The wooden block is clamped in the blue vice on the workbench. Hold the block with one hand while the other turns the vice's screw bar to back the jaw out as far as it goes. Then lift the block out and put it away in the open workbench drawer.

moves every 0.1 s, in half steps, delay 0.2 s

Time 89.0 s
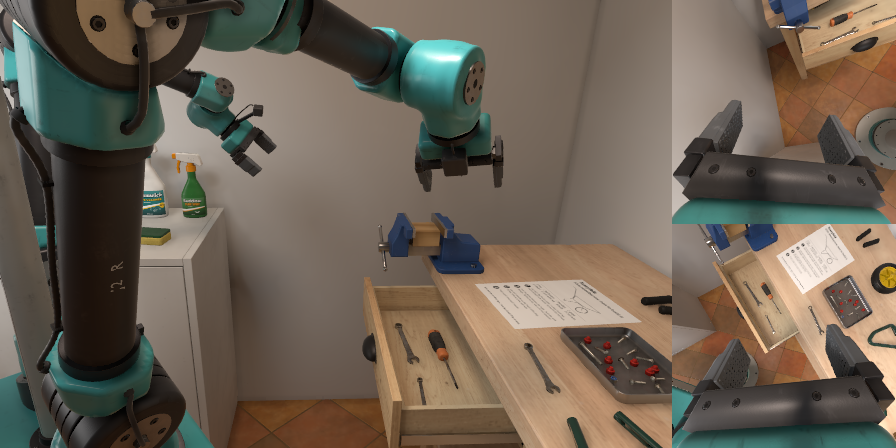C519 R549541421533577555593483467094 L452561548571570512473542413094

hold
R500502506504500501500 L503504499
R500502517510498502500 L508508496498502499500
R501506539521498501500 L519518494494506498500
R500512562533498504500 L529530490493510497500
R501518584539500504500 L541542487491514495500
R503518595542504501500 L546546485490516492500
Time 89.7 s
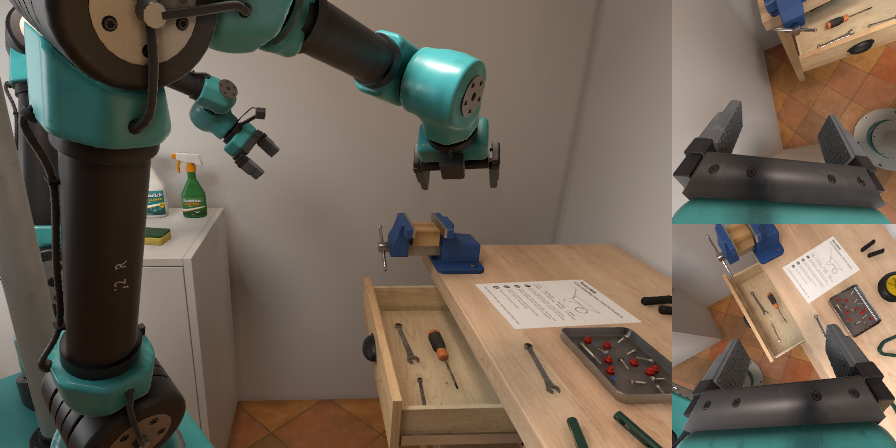C519 R549542427532570564593488467094 L455563547572569508471540413094

R503520601536506496500 L549548484488514491500
R504522599523508489500 L549548484489514489500
R503526601516508485500 L551550485490514488500
R502526597513508483500 L551548485490512486460
R504524598511508483500 L550546487488510485460
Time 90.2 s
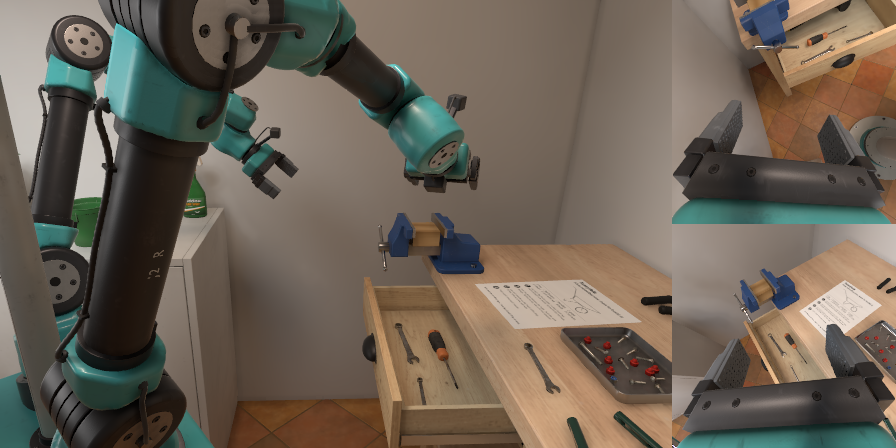C519 R550548453537547580592495460094 L468576543577563491462535414094

R503522595511508483500 L546544485491508484460
R504522591511510483500 L548544486493506485460
R504524593512516485500 L549546488492504482460
R507524595513524488500 L549548488492502482460
R509526591511534493500 L549546488494500483460
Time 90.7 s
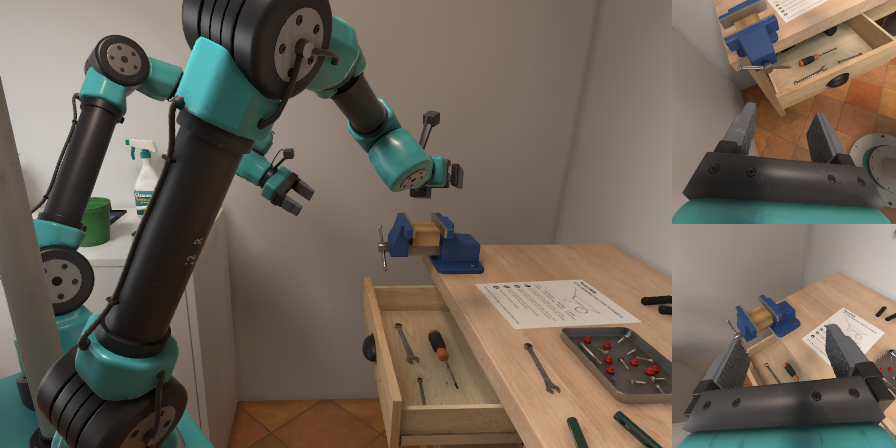C519 R551555479550532580586486451094 L481589539584551481460533414059

R510530587509542499500 L549546488496500482460
R510530583503548503500 L547542490498498482463
R512532581497550507500 L546544491497496484500
R510536581495552513500 L548544490498494482500
R510540583492554521500 L550546491500492483500
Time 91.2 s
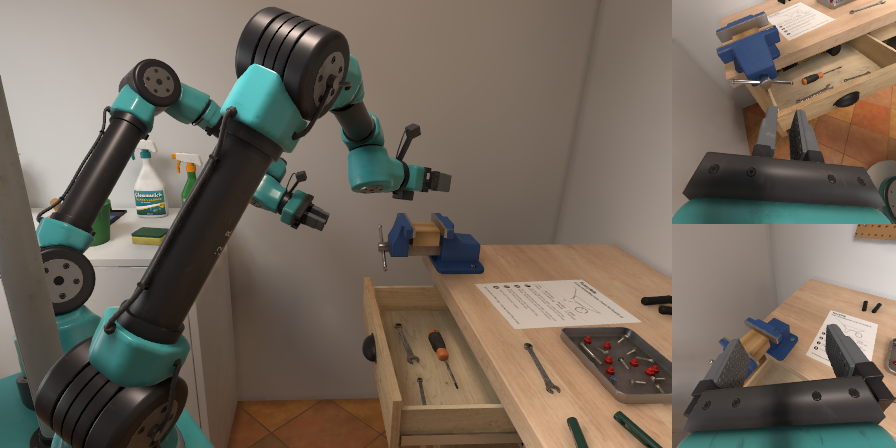C519 R554563505580527554559488420094 L496602536592534480467536413010

R508542582491554529500 L552546492502492484500
R507542573493548536500 L550544493503490486500
R507542567496538539500 L546542496502488488500
R506540564499530542500 L544538495504488489500
R506540558502524541500 L540534496506488489500
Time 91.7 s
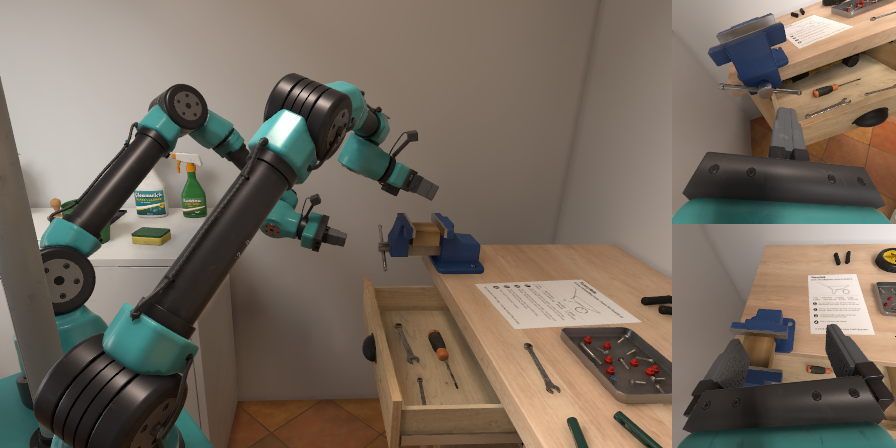C519 R556573524586549515522491403094 L508613534597523487479541411000

R508538552505516538500 L537532497507488492500
R510538548507512539500 L537532499507488494500
R511536538510508536500 L532526499506490496500
R513536528510504529500 L528522500506490496500
R511524517509502521500 L522512499
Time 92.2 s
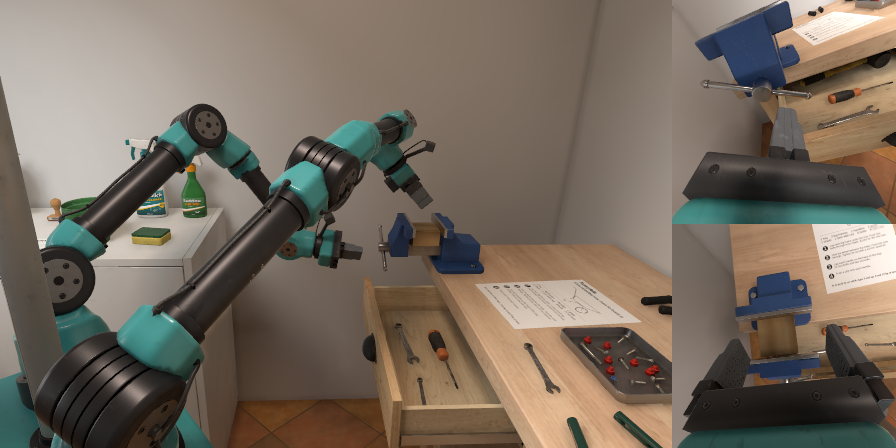C519 R557584538563578503506499400094 L519622533599516499492547412000

R507516509506502513500 L513510500503496499500
R503506503
R502502501502500501500
L500498500
hold
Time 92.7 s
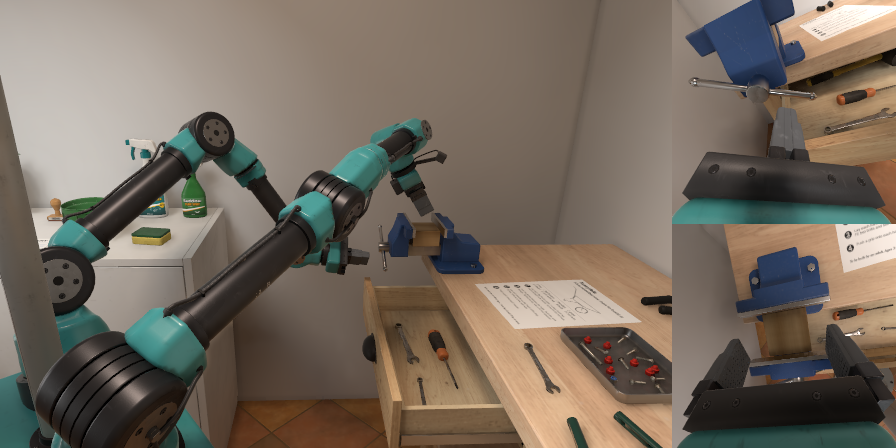C519 R559589541551586506504505400094 L523625534599514504497549413000

L502502501
R502506501 L502506501
R504514501499500502500 L506512502
R506524502499500504500 L511518504
R506532502499500504500 L518522504
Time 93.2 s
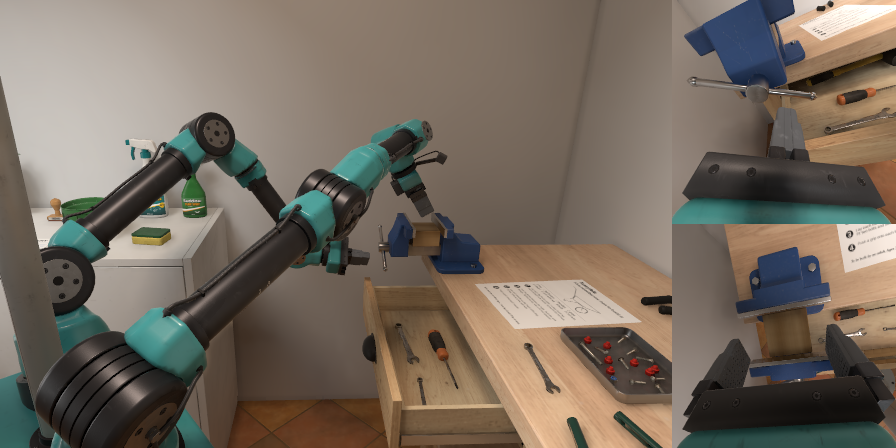C519 R559590541551586507504506400094 L524626534599514504496549413000

R507534503500500504500 L522520504
R507532503 L526514503
R508532501 L528510504
R506530500 L527506502
R508532501 L525504501
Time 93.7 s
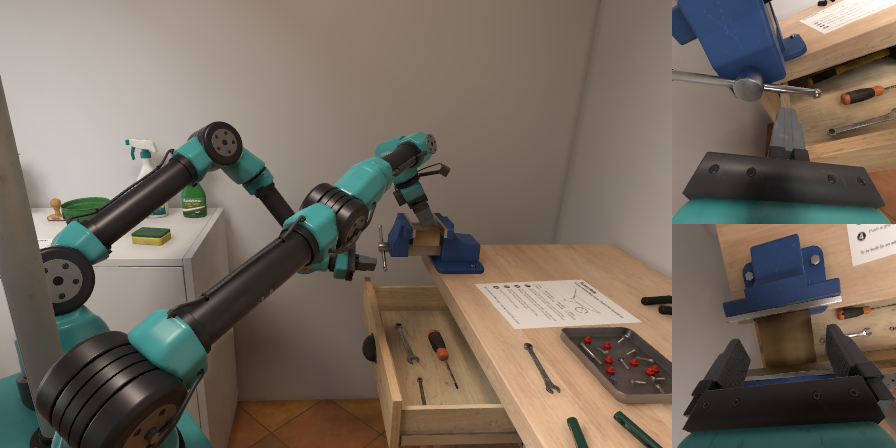C519 R561598542548587507504505400094 L529630535599514504496549413000

R508530501 L523502502
R506526500 L519500501
R506520502 L515500499
R504514501 L510500502
R502510501 L506500502
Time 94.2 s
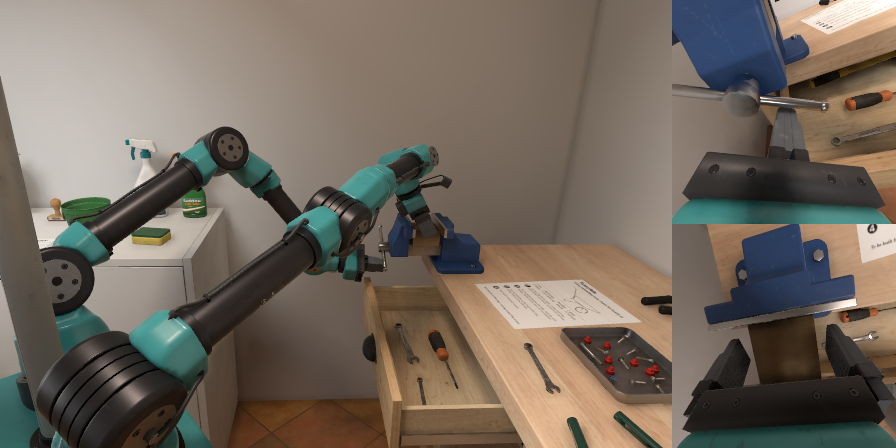C519 R563606542548587507504506400094 L536631535599514504496549413000

hold
hold
R500498500500500500466
R500500500
hold
hold
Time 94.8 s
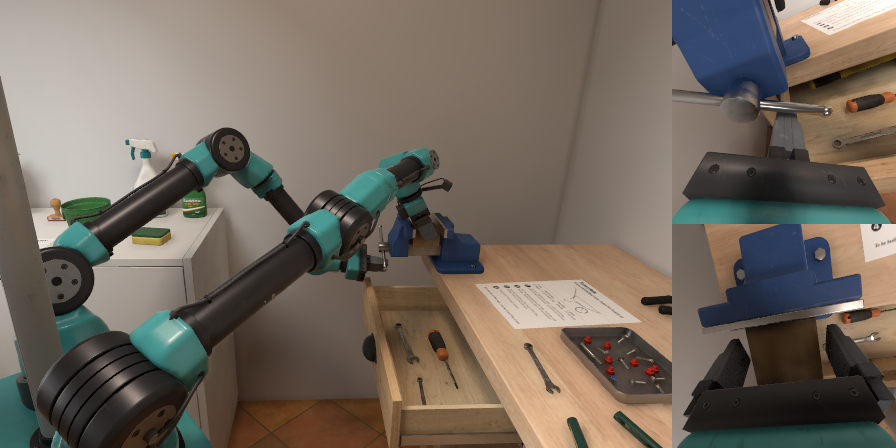C519 R563607542548587507504505400094 L536631535599514504496549413000

hold
hold
hold
hold
hold
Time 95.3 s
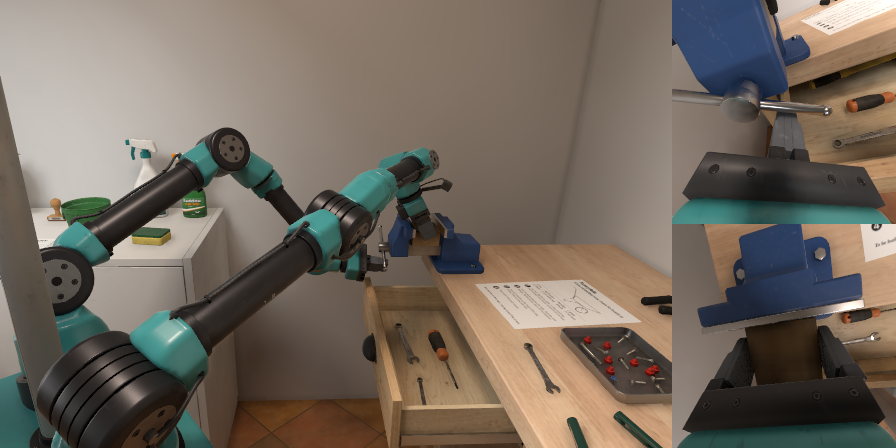C519 R563607542548587507504505400075 L536631535599514504496549413000

hold
L500498496
L500496489
L501488481
L500480477
L502466473501500498500
L502454471
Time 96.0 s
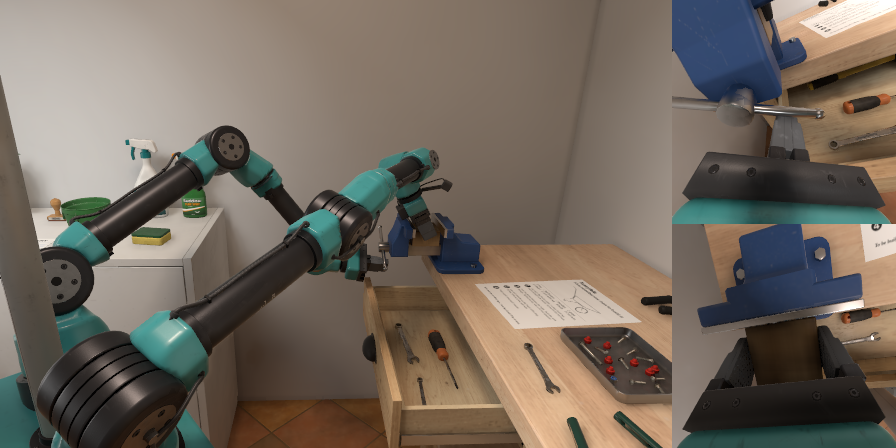C519 R563607542548587507504505400075 L536629532599515505497549413000

L500446477
R500500500 L500440489
L500440506
L499444519
L498454533
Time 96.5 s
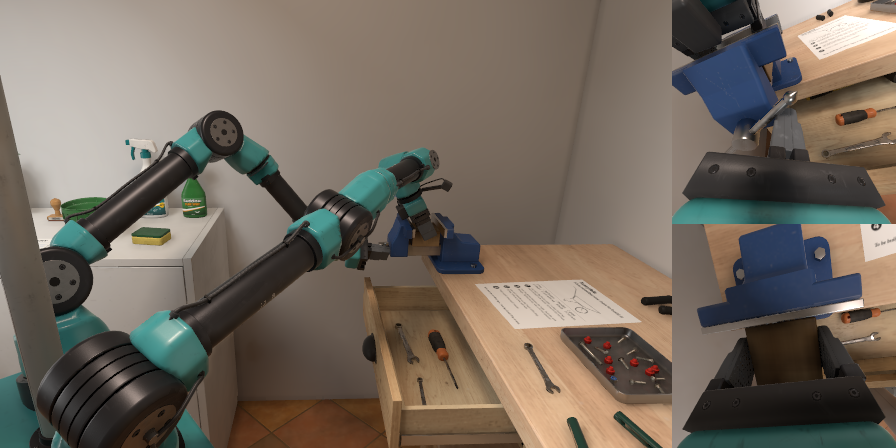C519 R563607542548587507504505400075 L536616529599514504497549413000

R502500501 L498462544
L498474552
L497480561
L498490563
L497504561
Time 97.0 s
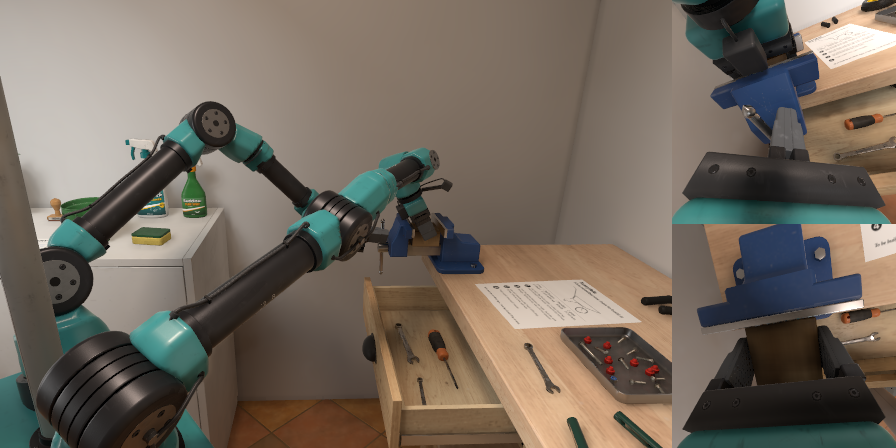C519 R563607542548587507504505400075 L536609537599515503496549413000

L497518544
L496520533
R500500500 L497522525
L497520518
L498514512
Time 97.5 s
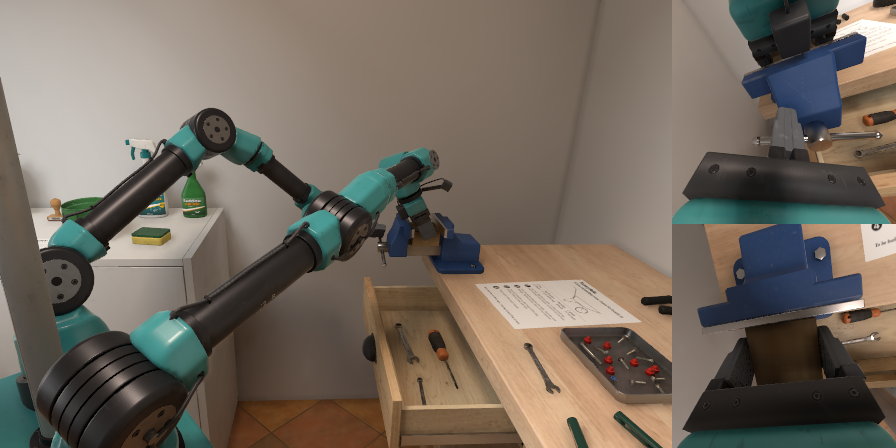C519 R563607542548587507504505400075 L535611550599514504497549413000

L500510504
L501508503
L499508502
hold
hold
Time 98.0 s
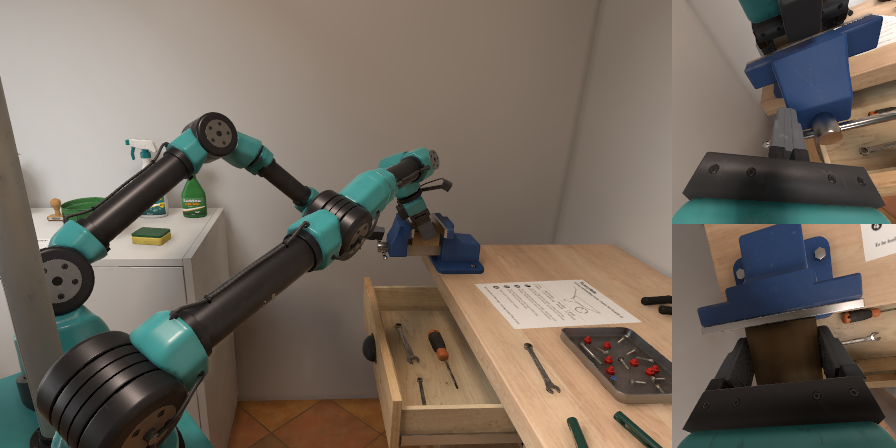C519 R563607542548587507504505400075 L535613551599514504497550413000

hold
R500492500 L493500502
R500482500 L482494502
R500464496 L463490501
R497452490 L449484500
R498444482 L440482501
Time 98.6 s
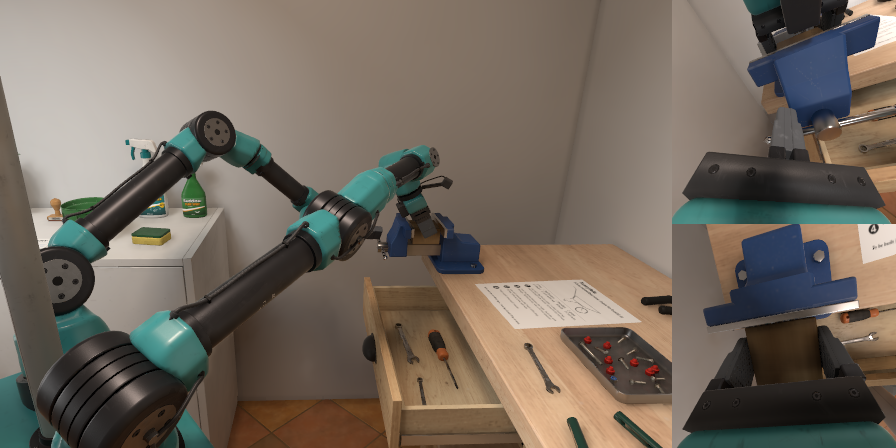C519 R563605542548587507504505400075 L532613552599514504497550413000

R499448478 L437484502
R500450470 L437486504
R497458467 L442488506
R498468471 L458488504
R500482483 L475494504
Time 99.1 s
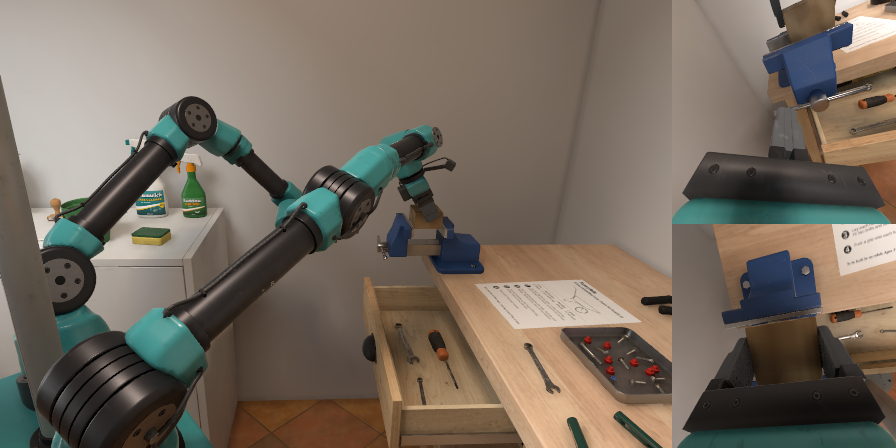C519 R563591536548587507504505400075 L516608552599514505497550413000

R501492492 L489496502
hold
R500500500
hold
R501498498 L500500500500500500540
R500498489 L500500500500500500540
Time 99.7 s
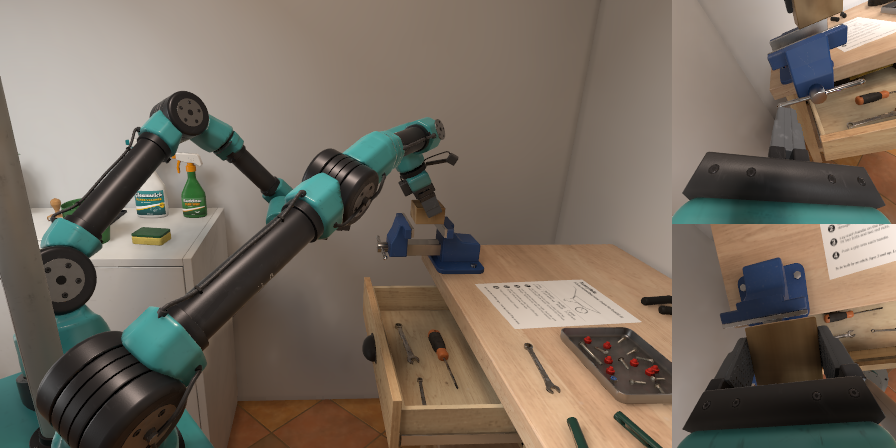C519 R563588533548587507504505400075 L511607553599514504497550413000

R501498475 L500500500500500500540
R501494451 L501500498500500500540
R501494430 L500500500500500500540
R498492408500500500500 L500500500500500500540
R496496396499500497500 L500500500500500500540
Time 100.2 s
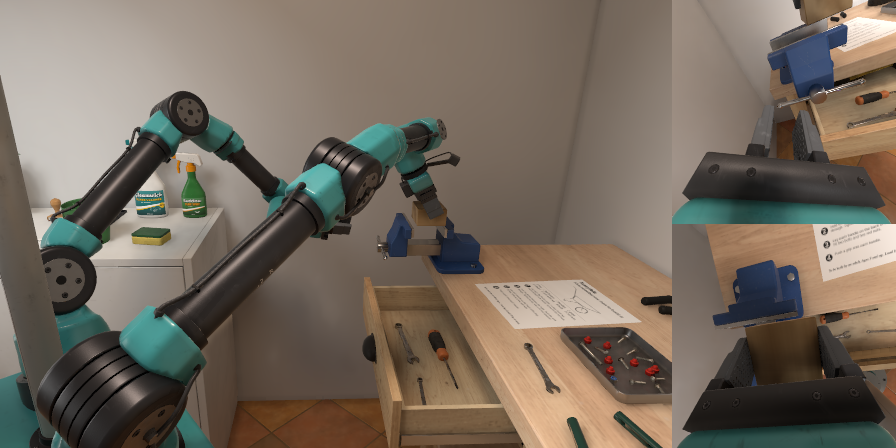C519 R563587528549587507504505400075 L511607553599514504497550413031

R495500394499500497500 L501500498500500500540
R492504395499500497500 L500500500500500500536
R492510395499500497500
R492514397499500497500
R489520398499500497500
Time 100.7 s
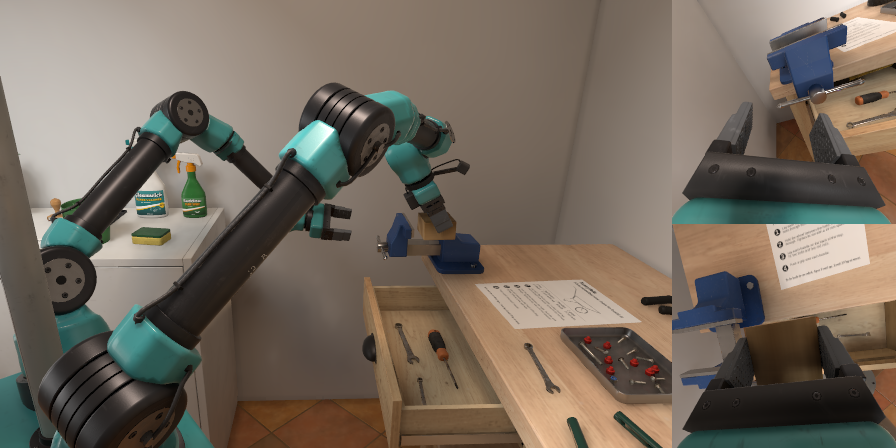C519 R563587501551586507504505400075 L511607553599514504497550413076

R488528401497500497500
R487536403498500495500
R487544403
R486552412499502497500
R490562419499502497500
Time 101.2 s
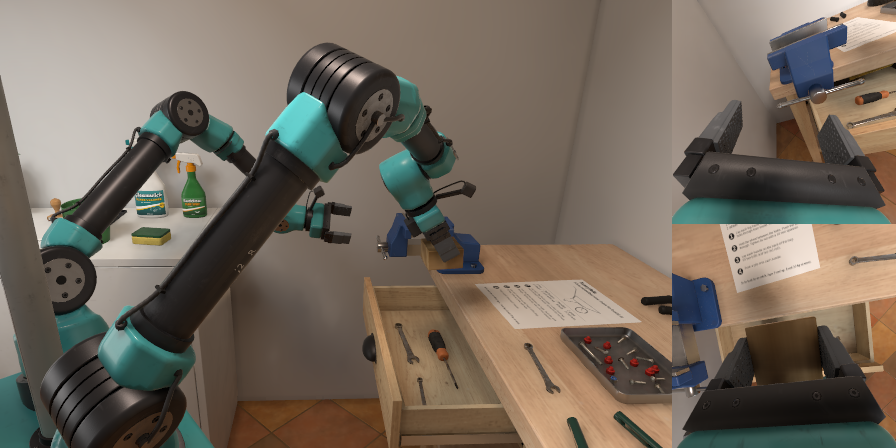C519 R560594473554584506505504400075 L511607553599514504497550413094

R490574428499500497500
R492582435
R496588447
R499592457
R504598467
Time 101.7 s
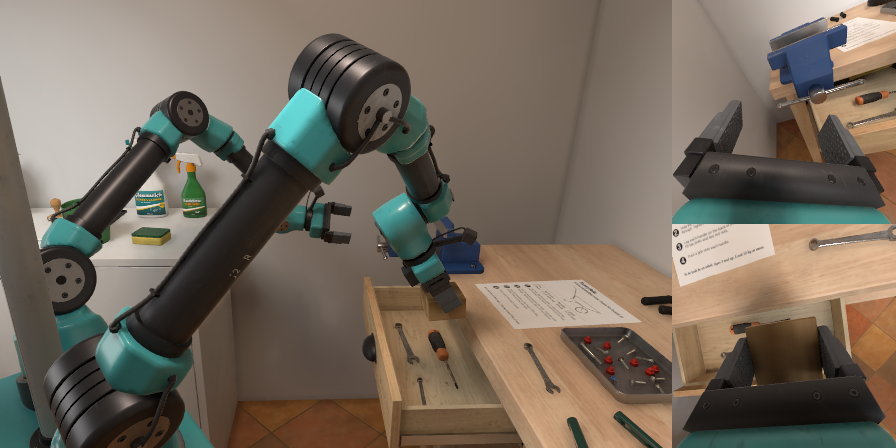C519 R557615450556583506505504400075 L511607553599514504497550413094

R507598477
R510596485
R511590489499500497500
R513582494
R511570498
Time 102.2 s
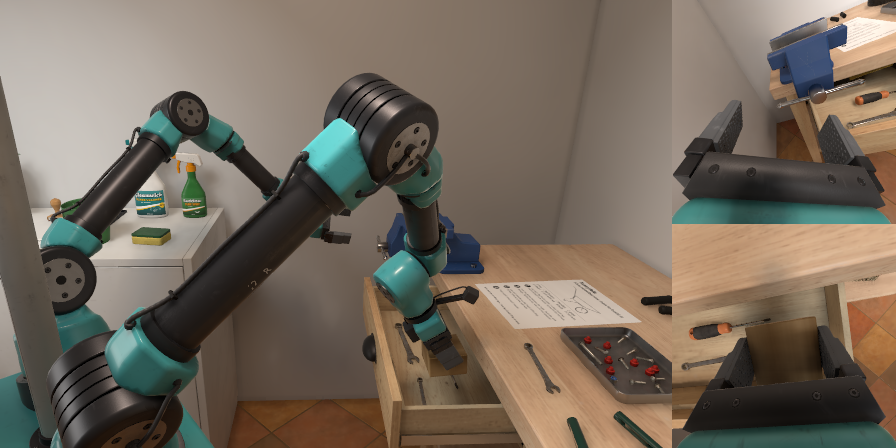C519 R559639444556583506505504400075 L511607553599514504497550413094

R511558498
R509544499
R506534500
R506526500
R503516499
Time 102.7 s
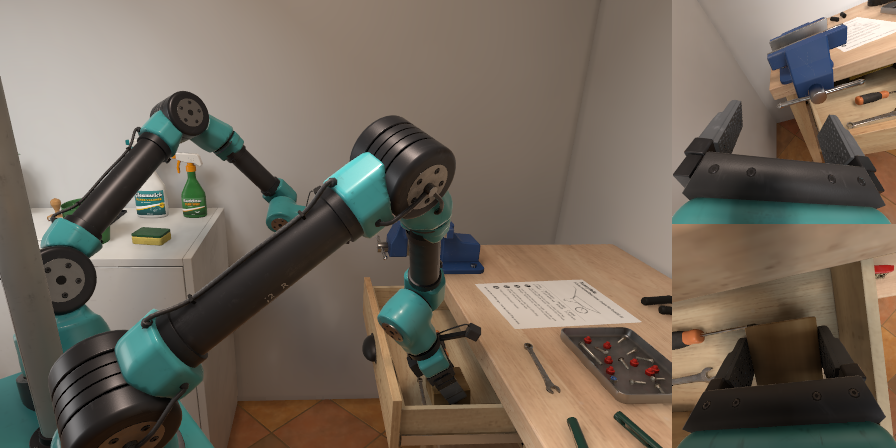C519 R562658443557582506505503400075 L511607553599514504497550413094

R500510500
R500508500
hold
R500502500
hold
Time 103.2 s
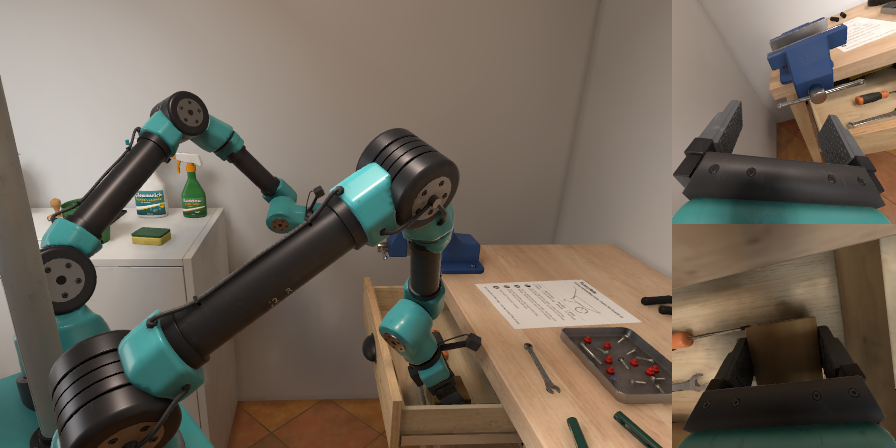C519 R563662443557582506505503400075 L511607553599514504497550413094

hold
R500502500500500500511
hold
hold
hold
R500494500500500500508
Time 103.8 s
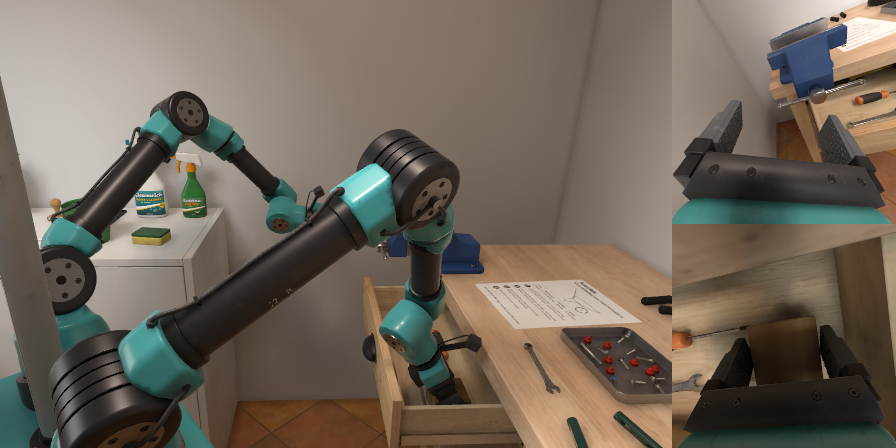C519 R563662443556582506505503400086 L511607553599514504497550413094

R496484500
R492466499
R485442499
R475424499
R465410498
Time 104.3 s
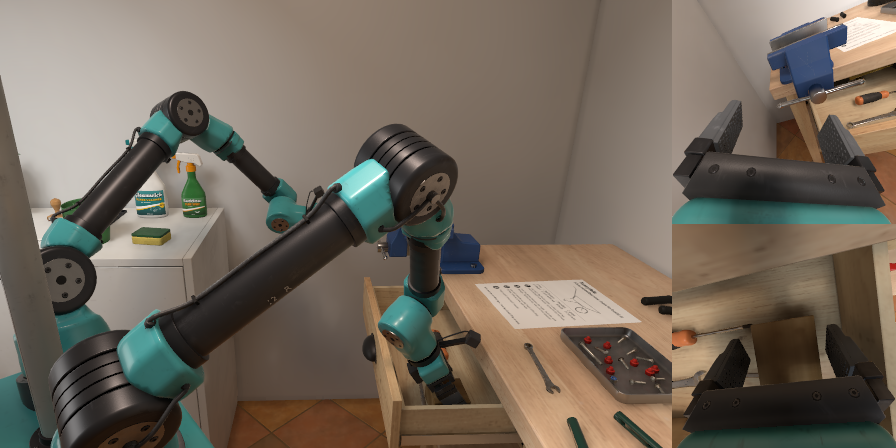C519 R561657442557582506505503400094 L511607553599514504497550413094

R459408495
R452406497
R452416497
R455426496
R465444496
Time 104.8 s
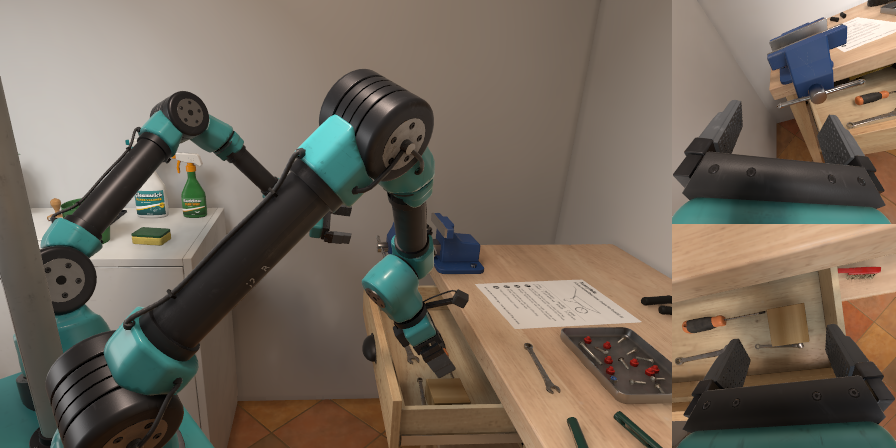C519 R552635442557582506505503400094 L511607553599514504497550413094

R475462497
R485480499
hold
hold
hold
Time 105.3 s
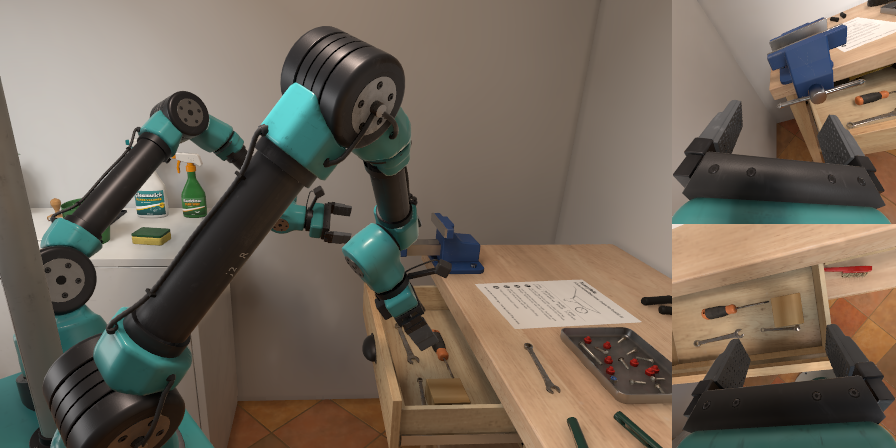C519 R543621441557582506505503400094 L511607553599514504497550413094

hold
hold
hold
hold
hold
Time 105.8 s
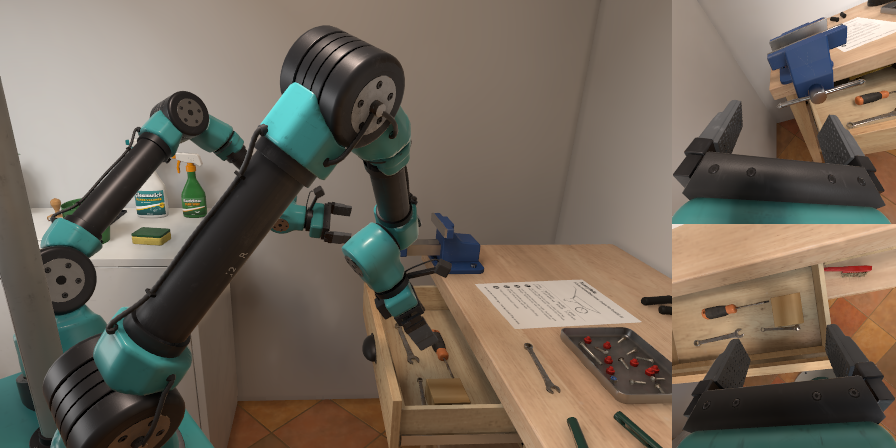C519 R543621441556582506505503400094 L511607553599514504497550413094

hold
hold
hold
hold
hold
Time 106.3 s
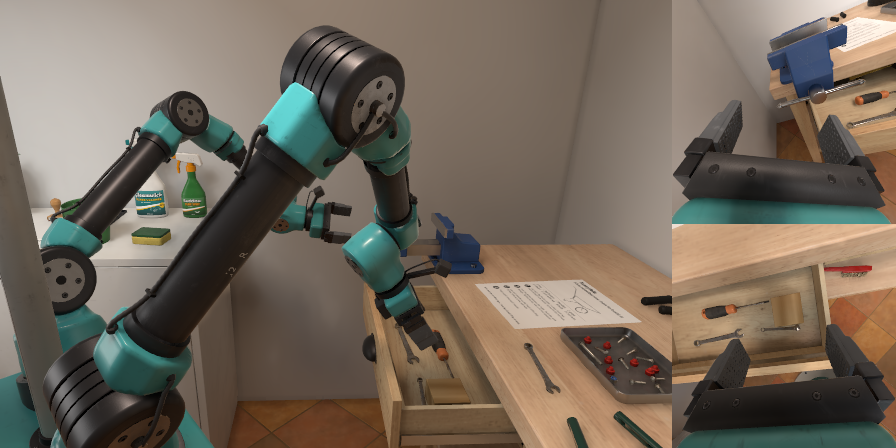C519 R543621441556582506505503400094 L511607553599514504497550413094

done
